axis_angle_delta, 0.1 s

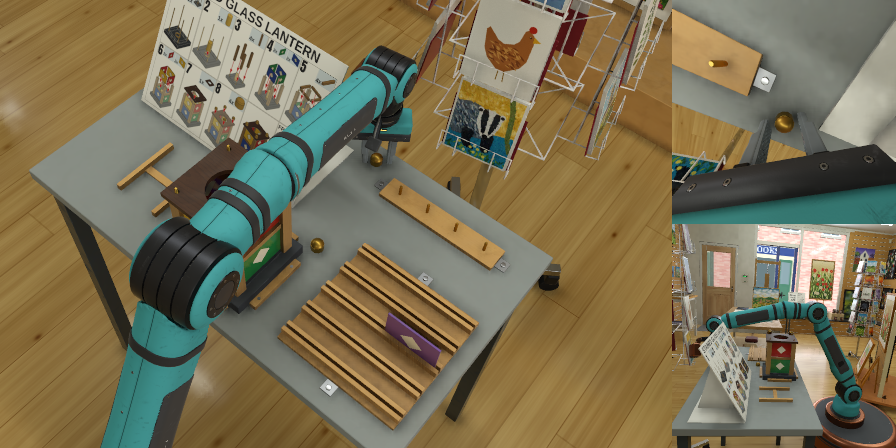R 905 96 10, 0 0 -100, -61 80 0, 38. Camera 78 -397 1172, 46 32 -83, 62 -78 4

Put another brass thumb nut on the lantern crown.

position: 0.0 0.1 -0.4
